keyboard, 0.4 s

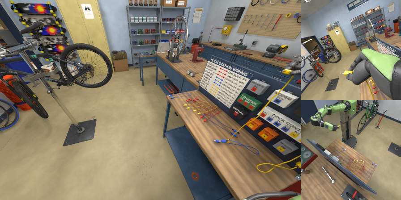R 513 151 348, -85 52 3, -2 -8 100, 0, tips 16 37 123, 16 59 125, 6 45 62, -10 43 56. Base. Head -8 39. Camera 706, 0 63 77, 100 0 0

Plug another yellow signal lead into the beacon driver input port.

> a4 r20 w1 i1 l2 x1 thumb -2 -13 11 index -3 12 12 middle 0 0 -2 ring 0 1 -1
